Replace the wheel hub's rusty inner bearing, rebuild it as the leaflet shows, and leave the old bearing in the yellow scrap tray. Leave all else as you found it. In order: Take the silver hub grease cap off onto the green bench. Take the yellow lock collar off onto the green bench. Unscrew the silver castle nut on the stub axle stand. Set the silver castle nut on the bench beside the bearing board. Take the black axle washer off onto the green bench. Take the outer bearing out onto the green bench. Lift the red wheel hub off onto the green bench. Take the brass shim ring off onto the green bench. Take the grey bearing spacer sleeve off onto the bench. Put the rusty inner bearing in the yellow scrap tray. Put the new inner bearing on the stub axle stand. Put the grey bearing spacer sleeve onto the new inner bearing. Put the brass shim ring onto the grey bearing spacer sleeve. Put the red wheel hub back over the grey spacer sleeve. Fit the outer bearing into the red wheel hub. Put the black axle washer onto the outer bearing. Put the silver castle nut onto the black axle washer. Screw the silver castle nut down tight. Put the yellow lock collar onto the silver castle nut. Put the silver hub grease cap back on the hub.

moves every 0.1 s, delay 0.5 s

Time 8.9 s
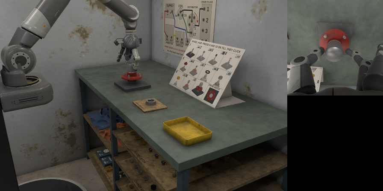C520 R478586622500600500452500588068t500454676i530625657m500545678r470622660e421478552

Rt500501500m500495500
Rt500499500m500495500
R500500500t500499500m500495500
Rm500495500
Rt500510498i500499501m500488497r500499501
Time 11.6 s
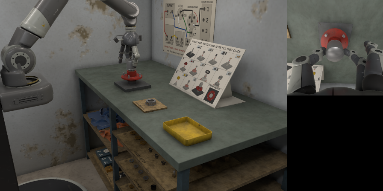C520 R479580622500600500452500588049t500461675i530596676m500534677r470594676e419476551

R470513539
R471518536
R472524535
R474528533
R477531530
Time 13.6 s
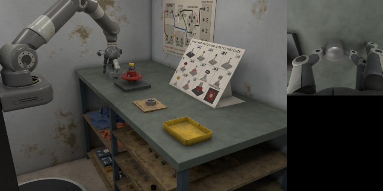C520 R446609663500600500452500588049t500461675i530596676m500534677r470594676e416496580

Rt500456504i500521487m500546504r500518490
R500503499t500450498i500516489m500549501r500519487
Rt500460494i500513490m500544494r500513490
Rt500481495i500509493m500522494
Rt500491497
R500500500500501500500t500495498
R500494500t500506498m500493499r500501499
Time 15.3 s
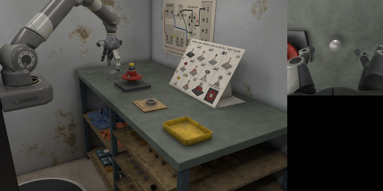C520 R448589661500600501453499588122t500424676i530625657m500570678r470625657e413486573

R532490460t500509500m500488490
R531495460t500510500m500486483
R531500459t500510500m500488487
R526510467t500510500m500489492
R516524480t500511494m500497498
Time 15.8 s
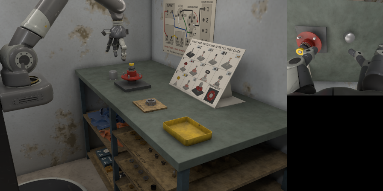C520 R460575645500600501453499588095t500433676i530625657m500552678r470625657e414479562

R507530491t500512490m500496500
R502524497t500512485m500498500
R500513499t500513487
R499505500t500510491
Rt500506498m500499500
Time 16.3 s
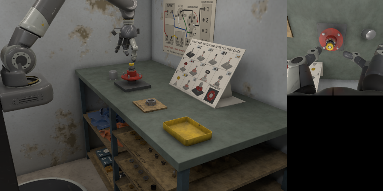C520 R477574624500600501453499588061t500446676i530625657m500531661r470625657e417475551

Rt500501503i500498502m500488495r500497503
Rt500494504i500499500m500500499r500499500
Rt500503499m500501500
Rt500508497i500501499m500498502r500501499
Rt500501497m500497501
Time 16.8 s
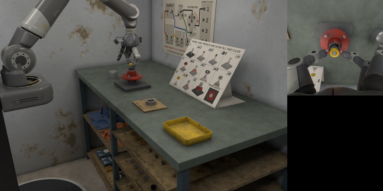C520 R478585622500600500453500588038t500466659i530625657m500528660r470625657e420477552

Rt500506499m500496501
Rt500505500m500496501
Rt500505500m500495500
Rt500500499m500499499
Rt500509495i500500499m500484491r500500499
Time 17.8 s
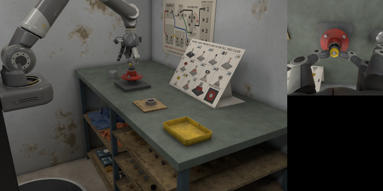C520 R478584622500600500453500588024t500473658i530622659m500520660r470622659e420477552

Ri500496503m500460469r500496503
hold
R500500500
R500498500
R500496500
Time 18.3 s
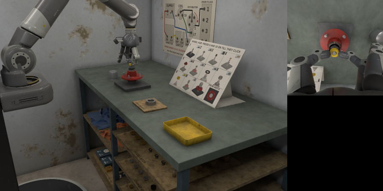C520 R478584622500600500453500588020t500475658i530612668m500519660r470611668e420477552

R500494500
R500492500
R500491500
R500496500
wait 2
Rt500524484i500498501m500463471r500498501
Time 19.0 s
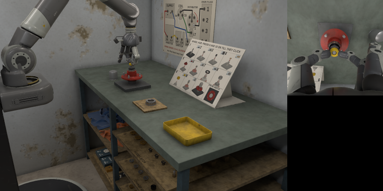C520 R478583622500600500453500588019t500476658i530609670m500518661r470609670e420477552

R500498500t500521487i500497502m500467476r500497502
R500492500t500518489i500497502m500471480r500497502
R500488499t500514491i500495503m500476484r500495503
R500491499t500511494i500497502m500481489r500497502
Rt500508496i500499500m500486492r500499500
Rt500507496i500502499m500488493r500502499
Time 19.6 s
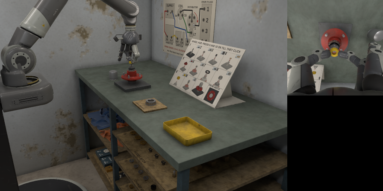C520 R478581622500600500453500588019t500475658i530607671m500518661r470607671e419476551

Rt500506496i500503498m500489493r500503498
Ri500502499m500490494r500502499
Rt500504498i500502499m500493497r500502499
Rt500505498i500502499m500493497r500502499
hold
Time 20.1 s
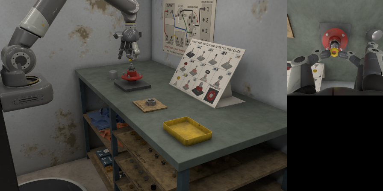C520 R478577622500600500453500588020t500475659i530603674m500518661r470602674e418475551

Ri500502499r500502499
Ri500502499r500502499
Ri500502499r500502499
Ri500502499r500502499
hold
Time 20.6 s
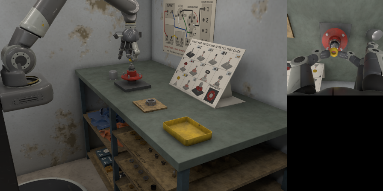C520 R478577622500600500453500588020t500474659i530605672m500517660r470605672e418475551

hold
R492494498
R481490495
R467498491
R459512488
R459526488
R463535490
R471542492
R478547493
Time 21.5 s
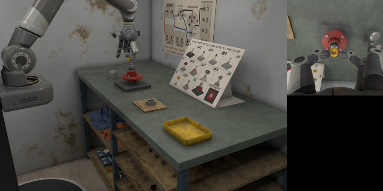C520 R475575621500600500453500588020t500474659i530607671m500517660r470607671e415473549

R485550495
R490548497
R495540498
R498529499
R499518500
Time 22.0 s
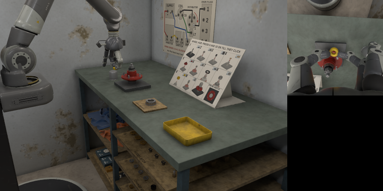C520 R454590615500600500453500588020t500474659i530608671m500517660r470607671e408468546

R500511500
hold
Ri500502499r500502499
R500503500
Ri500502499r500502499
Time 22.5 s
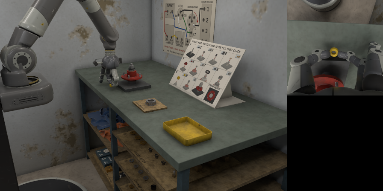C520 R449615614500600500453500588020t500474659i530608671m500517660r470607671e415475554

Rt500504499m500495498
Rt500501499m500498499
Rt500499500i500498501m500501500r500498501
Rt500497500i500498501m500502500r500498501
Rt500496500m500503500r500501499
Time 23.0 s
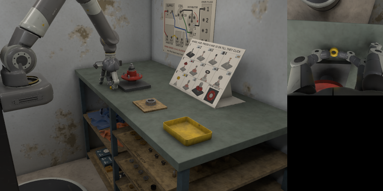C520 R450616614499600501453498588020t500474658i530610669m500517660r470611669e416475554

Rt500495500i500497503m500505500r500503498
Rt500494500i500503498m500510500r500505496
Rt500497500i500507495r500507495
Rt500499500i500507495r500508493
Ri500513489r500507494
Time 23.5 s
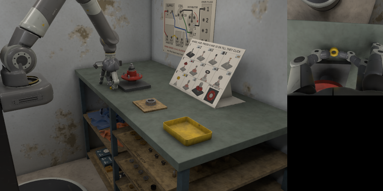C520 R450616614500600501453499588022t500473658i530612667m500518660r470612667e416476554

Rt500501500i500509492
Ri500505495r500503498
R500498500
R500489500i500502498
R500477500i500505496
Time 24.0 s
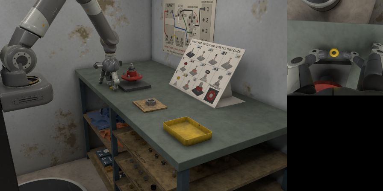C520 R450617614500600500453499588038t500468658i530618663m500529660r470621660e416476555

R502464500r500502498
R505455501i500502498
R511452503500499500500
R518453505
R525456507
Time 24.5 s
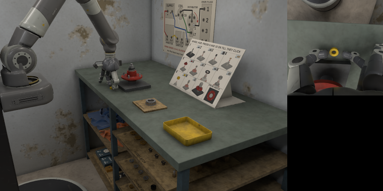C520 R450613614500600500453500588037t500469658i530621660m500529660r470623659e414473553

R530460509
R534464510499499501500
R538470511
R539487511
R536505509500500500500
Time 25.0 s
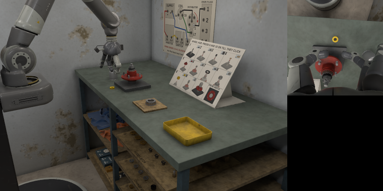C520 R455589615501600501452500588037t500469658i530625657m500529660r470623659e408468545

R522524506
R508534502
R500530500
R499520500
R500510500
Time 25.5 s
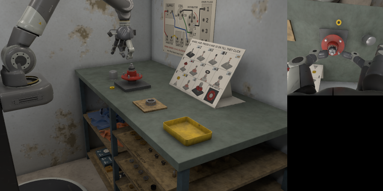C520 R474575621500600500451500587037t500469658i530625657m500529660r470623659e417474550

hold
hold
hold
Rt500505500m500495500r500502498
hold
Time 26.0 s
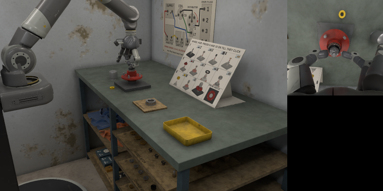C520 R478588622500600500451500587037t500469658i530625657m500529660r470623659e421478552

Rm500495500
Rt500503500m500495500
Rt500498500m500495500
Rm500495500
Rm500495500
Rm500498500
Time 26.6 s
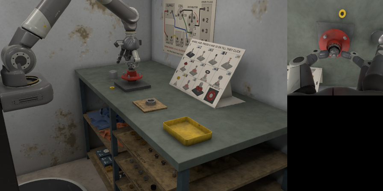C520 R478588622500600500451500587031t500472658i530625657m500526660r470622659e421478552

Rt500508497i500497503m500490495r500501499
Rt500514494i500493506m500481489r500497502
Rt500519491i500493506m500474483r500494505
Rt500517492i500492506r500492506
R500499499500488500500t500518492i500492506m500473484r500494504
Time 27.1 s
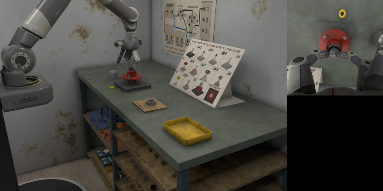C520 R478588622500600500451500587025t500471658i530625657m500519661r470622659e421478553

R500499499500466500500i500492506r500496503
R500500499500451500500i500492505m500473483r500499500
R500500499500447500500t500517491i500492505m500472482
R500500499500458500500i500493504r500501499
R500500500500480499500i500492504r500495503
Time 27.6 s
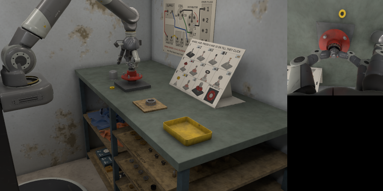C520 R478589622500600500451500587020t500474657i530617663m500518659r470614666e421478552

Rr500493504
Ri500494503
R501500500500500500500i500494503r500496502
Rr500496502
hold
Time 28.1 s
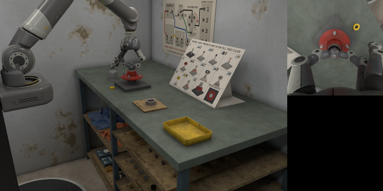C520 R478588622500600500404499528020t500475658i530605671m500518660r470608670e425479548

R501500500500501500500t500509496i500500499m500485492r500499500
R501500500500502500500t500499500i500502499m500499500r500502499
R500500500500504500500t500498500m500501500
R500500500500506499500t500497500m500502500
R500501501499517499500t500496500m500503500
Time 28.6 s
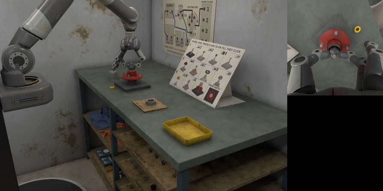C520 R478588622500600500403500524020t500475658i530596676m500518660r470600674e425479548

R500500501500536500500t500492501i500508496m500509500r500507496
R501500501500548500500t500494500i500516490m500509499r500515490
R501500500500551500500t500498500i500516490m500506499r500515490
R500500500500551500500i500516489r500515489
R500500500500552500500i500511492r500510492
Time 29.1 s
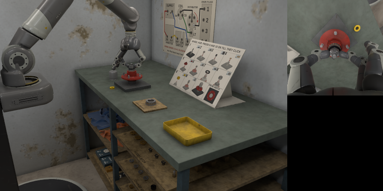C520 R478588622500600500405500532025t500473658i530597675m500521661r470601674e424479549

R500500500500552500500t500501500i500509493m500499500r500507494
R501500500500551500500i500506495
R501500499500551500500
R500499499500551500500r500501499
R500499499500551500500
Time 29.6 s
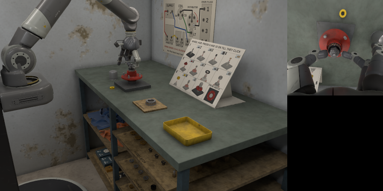C520 R478588622500600500459500591038t500468658i530614665m500530660r470617663e421478553

R501500500500551500500
R501500500500551500500
R500500499500551499500
R500500499500551499500
R499500499500551500500
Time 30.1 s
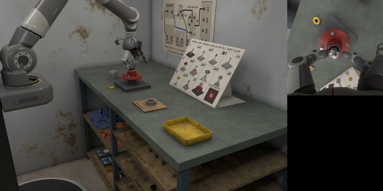C520 R479588622500600500562500578037t500469658i530624657m500529660r470624657e415478559

R500500499500551500500
R500500499500551500500
R499500499500552500500
R499500499500552500500
R499500500500551499500
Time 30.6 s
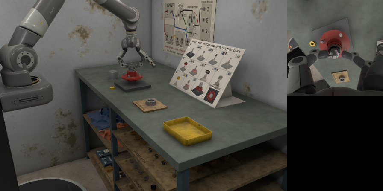C520 R479588622500600500600500501037t500469658i530624657m500529660r470624657e411478563

R500500500500551499500
R499500500500551500500
R499500500500551500500
R499500500499551500500
R500500500499551500500
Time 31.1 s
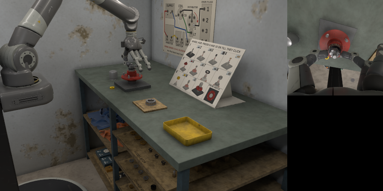C520 R479588621500600500555500417037t500469658i530624657m500529660r470624657e406479568

R500500500500539500500
R500500500500518500500
hold
hold
hold
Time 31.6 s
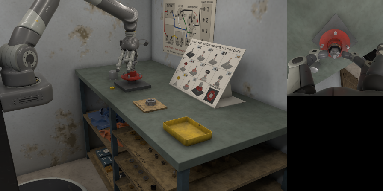C520 R478588621500600500452500412037t500469658i530624657m500529660r470624657e398482577

Rt500505500m500495500
hold
Rm500495500
Rt500503500m500495500
Rt500503500m500495500
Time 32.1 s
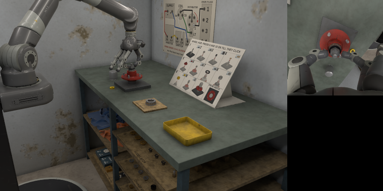C520 R478588621500600500431500428037t500469658i530624657m500529660r470624657e397483578

Rt500503500m500495500
Rt500504500m500501500
Rt500501499m500497498r500499501
Rt500503497i500494505m500492496r500495505
Rt500506496i500493506m500486493r500493506
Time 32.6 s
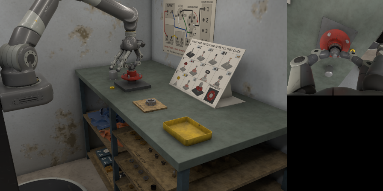C520 R478588621500600500431500428025t500473658i530624657m500522660r470624657e397483578

R500500499500488500500i500492506r500493506
R501500500500467500500t500508497i500492506m500486494r500492506
R501500500500452500500i500492506r500492506
R501500500500448500500i500492505r500492506
R501500500500448500500t500507497i500492505r500492505
R501500500501448500500i500492505r500493505
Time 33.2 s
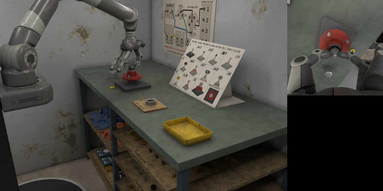C520 R478588621500600500436500423021t500475657i530618663m500520659r470618662e398482577

R501500500500447501500i500492505r500495503
R501500501500447500500i500492504r500496502
R501500501500448500500i500493503r500500499
R501500501500448501500i500494503r500498501
R501500502500448501500r500496502
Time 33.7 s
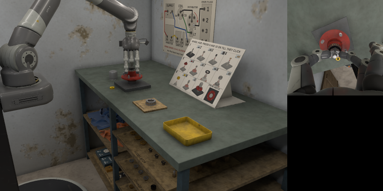C520 R478588621500600500527500404020t500476657i530606671m500520659r470607671e404479570

R501500501500448500500r500494503
R500500501500448500500
R500500502500448501500r500497501
R500500502500448501500r500497501
R500500502500448500500r500497501
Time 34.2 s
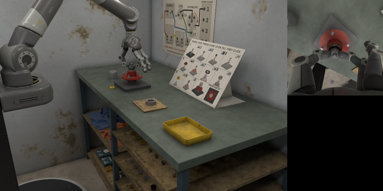C520 R479588621500600500593500462020t500476658i530596676m500519659r470603672e408478566

R499500501500448500500
R499500501500447501500
R499501501500447501500
R499500501500448500500
R499500500499448500500
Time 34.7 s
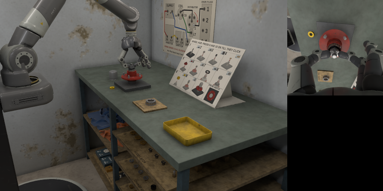C520 R479588622500600500582500558020t500475658i530595676m500519659r470596676e414477560

R499501500499448500500
R499501500500448500500
R499500500500448500500
R499500500500448500500
R500501499500448500500
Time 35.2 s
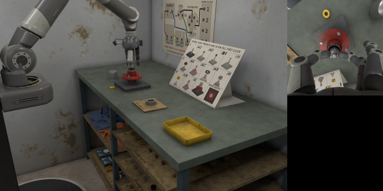C520 R478588622500600500484500599020t500475658i530595676m500519659r470595676e420478554

R500501500499460500500
R500500500499481500500
hold
hold
R500501500500502500500t500506497m500491496
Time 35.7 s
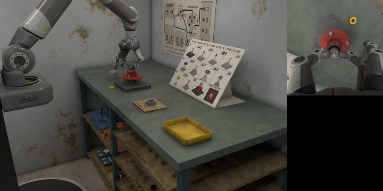C520 R478588622500600501408500540020t500475658i530595676m500519659r470595676e424479549

R500500500500503500500t500502499m500497499
R500500500500505500500t500499500m500501500
R500501501500510500500t500498500m500502500
R500501501500527500500t500497500m500503500
R500500500500543500500t500496500m500504500
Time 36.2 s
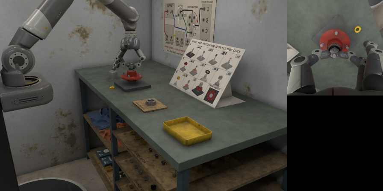C520 R478588622500600500403500524020t500475658i530595676m500519659r470595676e425479548

R500499500500550500500t500493500i500515492m500508500r500514493
R500500500500552500500t500493501i500519489m500508500r500520489
R501501501500552500500t500496500i500518489m500505500r500522486
R501500500500551500500t500501500i500515489m500501500r500515489
R501499499500551500500i500512491r500510492
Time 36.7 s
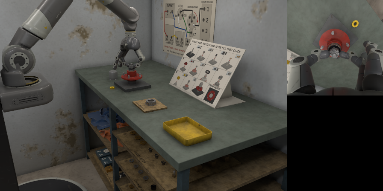C520 R478588622500600500415500553027t500472658i530595676m500522660r470595676e424479549

R501500499500551500500r500506495
R501500500500552500500i500504496
R500500500500551500500r500502498
R500499500500551500500i500502498
R500500499500551500500i500503497
